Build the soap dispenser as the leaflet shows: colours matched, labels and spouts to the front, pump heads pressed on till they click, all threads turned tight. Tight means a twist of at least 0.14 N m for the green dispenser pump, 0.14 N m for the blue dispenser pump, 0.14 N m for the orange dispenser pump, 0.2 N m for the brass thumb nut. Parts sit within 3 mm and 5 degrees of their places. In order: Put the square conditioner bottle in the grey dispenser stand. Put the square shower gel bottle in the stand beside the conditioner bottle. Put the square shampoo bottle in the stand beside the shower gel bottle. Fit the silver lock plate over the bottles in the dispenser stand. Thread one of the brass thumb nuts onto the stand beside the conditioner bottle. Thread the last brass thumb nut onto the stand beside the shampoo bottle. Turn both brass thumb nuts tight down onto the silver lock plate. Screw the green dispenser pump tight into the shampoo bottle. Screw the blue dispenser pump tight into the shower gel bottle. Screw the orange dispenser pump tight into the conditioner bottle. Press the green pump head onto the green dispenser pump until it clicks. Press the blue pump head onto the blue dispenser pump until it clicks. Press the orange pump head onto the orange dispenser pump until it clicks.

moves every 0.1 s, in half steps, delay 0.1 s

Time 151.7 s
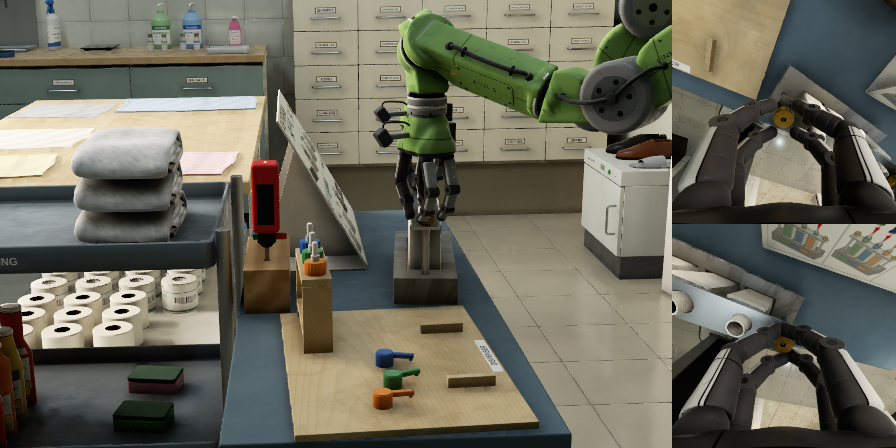C515 R536595678500600500465500594000t519494648i518502645m482509648r482499644e607557661 L533594618500600500444500583015t519515647i518485647m482485647r482515646e595544574

Rt499514493i500486493m500479490r500512494 L502498499500394500500
Ri500485492m500479489 L502500499500392500500
Rt500515492m500478488r500513493 L503500497500392500500
L502498499500392500500
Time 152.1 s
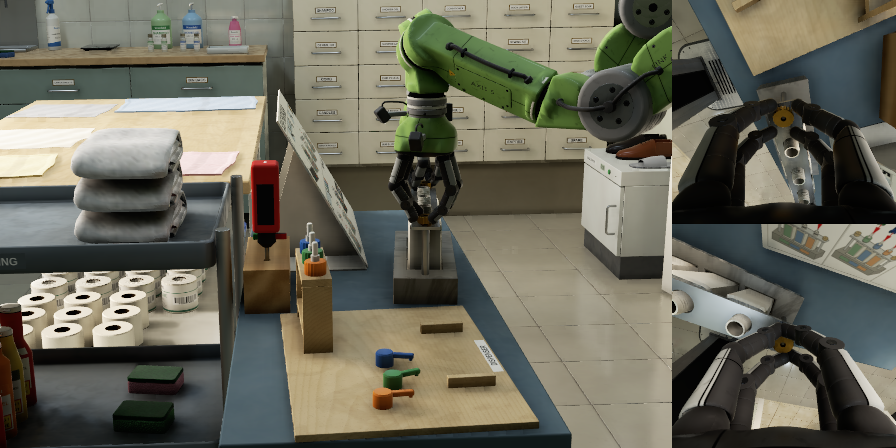C515 R536595678500600500465500594000t519494647i518502645m482509648r482499644e607557661 L533594618500600500402500519015t519515647i518485647m482485647r482515646e594546575

Rt500516492i500483491m500477488r500514493 L502498499500392500500
Rt499516491i500482490m500476487r500515492 L502502499500392500500
L501504497500400500500
Rt499517491m500475486r500516491 L503504497500436500500
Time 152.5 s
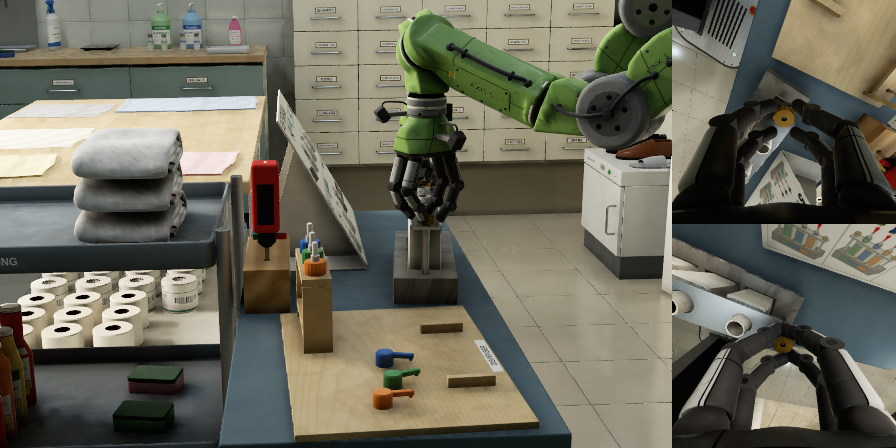C515 R536595678500600500465500594000t519494647i518502645m482509648r482499644e607557661 L533594618500600500417500444015t519515647i518485647m482485647r482515646e594549575

Rt500518490i500480488m500473484r500518489
Ri500479488
Rt500514493i500485492m500479489r500512494 L502498499500500500500
Rt499516492i500483491m500477488r500514493
Rt499517491i500481489m500474486r500516491
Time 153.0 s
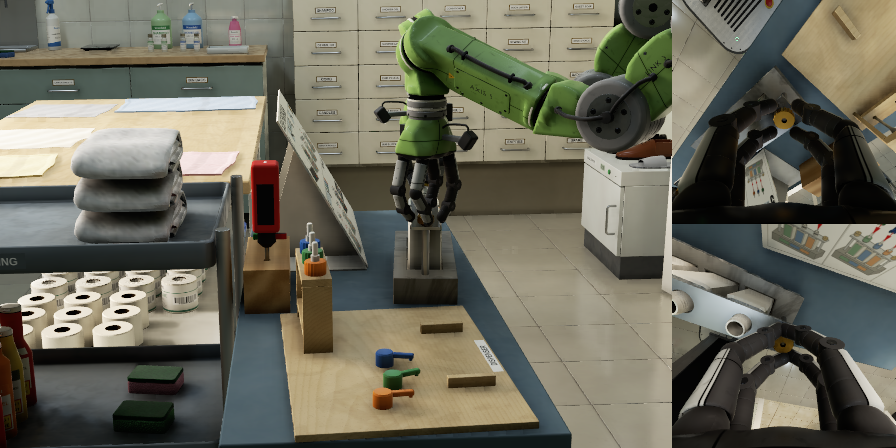C515 R536595678500600500465500594000t519494647i518502645m482509648r482499644e607557661 L533594618500600500429500429015t519515647i518485647m482485647r482515646e594550575

Rt499519490i500479487m500472484r500519489 Lt500497500i500503500m500503500r500498500
Rt500514493i500485492m500479489r500512494 Lt500495500i500505500m500505500r500495500
Rt500515493i500485492m500478489r500513494 Lt500495500i500505500m500505500
Rt500517492i500482491m500475487r500515492 Lt500495500i500505500m500505500r500495500
Rt499514493i500486493m500480490r500511494 Lt500495500i500505500m500505500r500495500
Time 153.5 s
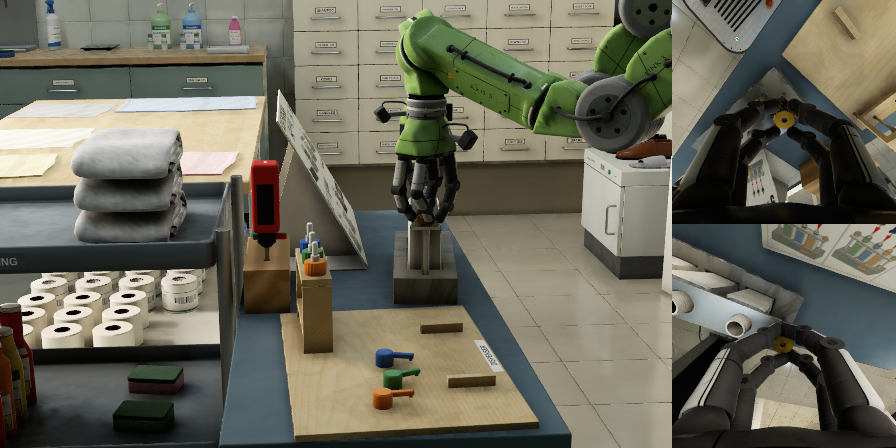C515 R536595678500600500465500594000t519494647i518502645m482509648r482499644e607557661 L533594618500600500429500429005t519510647i518489647m482489647r482511646e594550575

Rt499512494i500488494m500481491r500510495 Lt500495500i500505500m500505500r500495500
Rt499514493i500485493m500479490r500512494 L502500499500508500500t500500499i500505500m500505500r500495500
Rt500516491i500483490m500476487r500515492 L502500499500544500500t500494497i500508497m500508497r500493497
Rt500515492i500483491m500477488r500514493 L502498499500582500500t500489495i500515493m500514493r500486493
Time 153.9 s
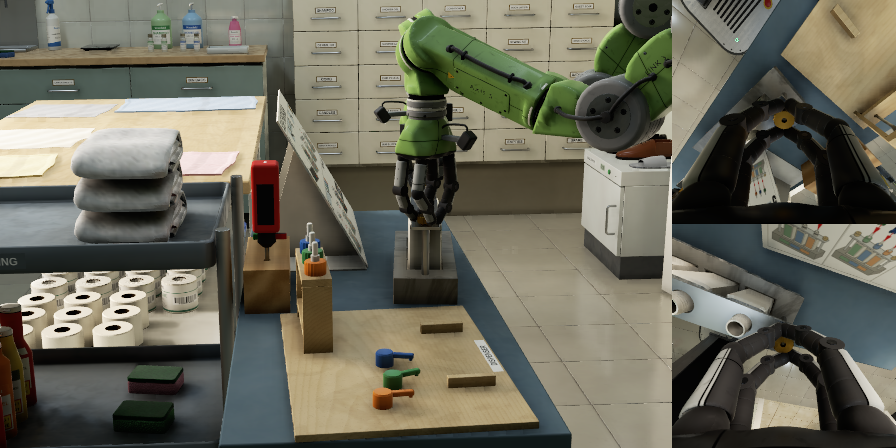C515 R536595678500600500465500594000t519495647i518502645m482509648r482499644e607557661 L533595618500600500425500434000t519508647i518493647m482493647r482507647e594550575

L501498497503602501500t499485493i500519489m500519489r500481489
Rt500517491i500482490m500475487r500515492 L502498499503608501500t499485493i500521488m500520489r500479489
L502498499500608500500t499486492i500522487m500522487r500478487
L502498499500608500500i500523487m500521488r500478488
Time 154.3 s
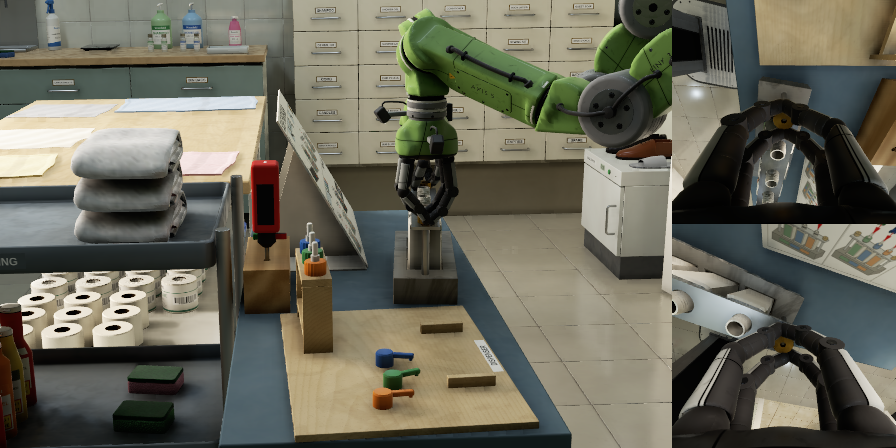C515 R536595678500600500465500594000t519494647i518502645m482509648r482499644e607557661 L533595618500600500400500501000t519502645i518495646m482497645r482504645e594548574

Rt499517491 L502498499500608500500t500487493
L502498499501608502500
L502498499501608502500r500478487
Rt499514493i500484492m500478489r500513494 L502498499500608500500
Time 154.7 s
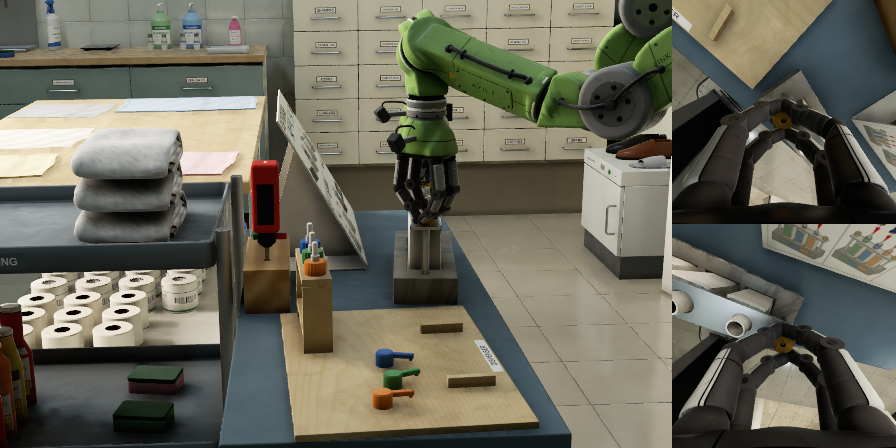C515 R536595678500600500465500594000t519495647i518502645m482509648r482499644e607557661 L533595618500600500430500572000t519502645i518494647m482497645r482505646e595546574

Rt500515492i500482491m500476487r500515492 L502498499500608500500
Rt500516492i500482490m500475487 L502498499500606500500i500525485
Rt500515492i500483491m500476488e500502500 L502498499500608500500e501480497
Rt499511494i500488494m500482491r500509496 L501498497500608500500r500477487
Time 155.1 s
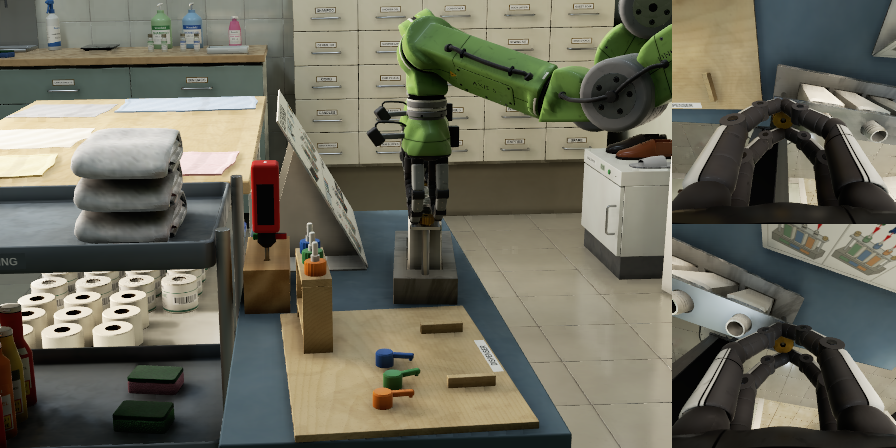C515 R536595678500600500465500594000t519494647i518502645m482509648r482499644e607557661 L533595618500600499501501600000t519502645i518492647m482497645r482506646e595543574

Rt499513493i500487493m500481490r500510495 L501498497502608499500
Rt499515492i500483491m500477488r500514493 L501498497503608501500t499491496i500520490m500514493r500482491
Rt500518491i500479488m500472485r500518490 L501498497501608502500t499491495i500519489m500516491r500480489
Rt500518490m500472484r500518489 L500500500500600500500t499489494i500523487m500517490r500478488
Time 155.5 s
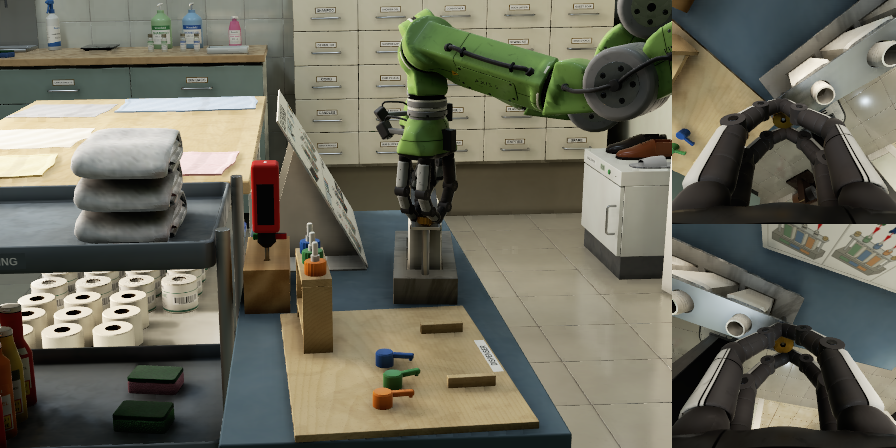C515 R536595678500600500465500594000t519495647i518502645m482509648r482499644e607558661 L533594618500600500572500570000t519501644i518493647m482499644r482506646e595539574

Rt500517491i500480489m500474486r500516491 L500500500500564500500t499488493i500526485m500518489r500475486
L500500500500526500500m500517490
hold
Ri500481489
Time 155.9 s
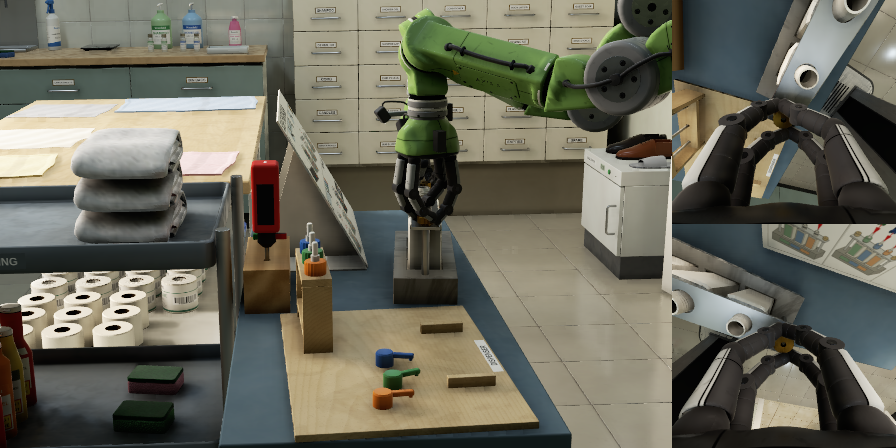C515 R537595678500600500465500594000t519495647i518502645m482509648r482500644e607557661 L533594618500600500593500538000t519500644i518491648m482501643r482509647e596538574

L502500499
Rt499517491
hold
Ri500480489
L502498499
hold
Rt499515491i500482489m500475486r500515491 Lm500516490r500473484
Rm500476486 Lt499490493i500527484m500515490
Ri500481488m500474485r500516490 Li500526484r500474484
Rt500512492i500486491m500478487r500512492 Lt499493495i500522487m500511492r500478487
Rt500502496i500498497m500491494r500500498 Lt499503499i500509494m500500498r500490494
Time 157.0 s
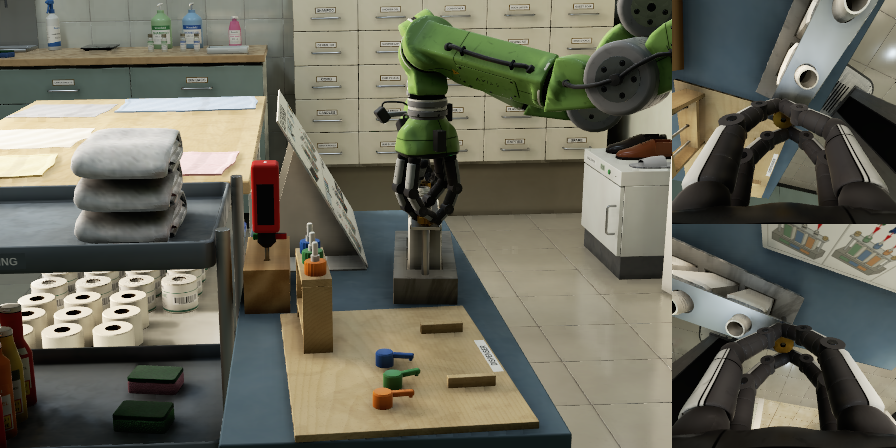C515 R536595678500600500465500594000t519495646i518501644m482509648r482500643e607558661 L533594618500600500592500538000t519501643i518491647m482500643r482509647e596538574

Rt500492499i500511501m500504498r500488502 Lt499513502i500496499m500487503r500503499
Rt500488501i500516503m500508500r500485503 Lt499515502i500492500m500484504r500508500
Rt500487502i500517504r500486503 Lt500511503m500484505r500507501
Rt500494501m500504501r500492502 Lt500504501i500495501r500504501
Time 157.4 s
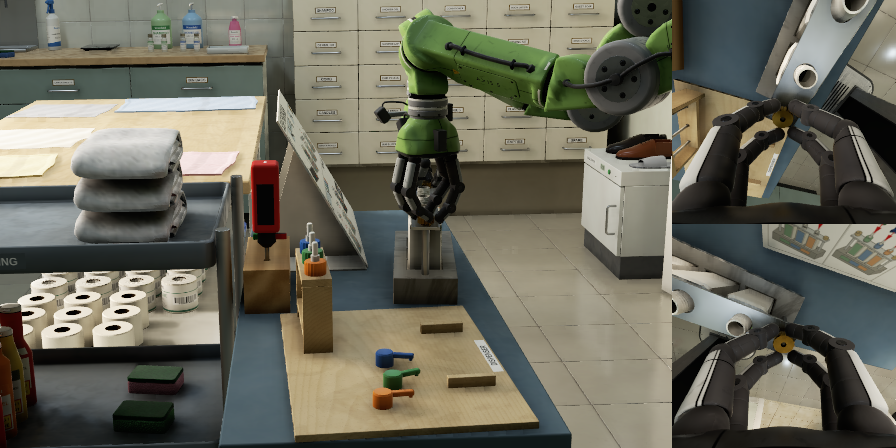C515 R537595678500600500465500594011t519485646i518512646m482513646r482488645e607558661 L533594618500600500593500538012t518514645i518487646m482490644r482514646e596538574

R502488499500492500500t500500501i500502500r500498501 L499492498500490500500t500500501i500499500m500497501
R502474499500478500500t500503500i500498500m500499500r500501501 L497476499500476500500t500498500i500501500m500501500r500499500
R504474500500450500500i500496500r500502500 L495474498501448502500m500502500
R506486499500420500500t500502500i500497500m500499500r500502500 L494486496500416500500i500502500r500498499
